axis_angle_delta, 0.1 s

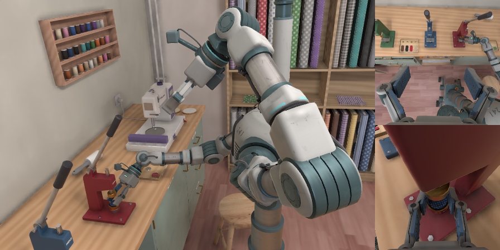R 642 75 74, 33 78 -54, 92 -40 -1, 36. L 203 308 644, 68 3 -73, 7 -100 2, 96. Base. Camera -69 895 881, 35 -84 -42, -93 -35 -7

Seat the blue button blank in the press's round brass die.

right position: 0.0 0.0 -0.1; rotation: -0.98 0.21 0.01 0.5; gripper: 5.1
left position: 0.0 0.0 0.0
base: 0.0 0.0 0.0
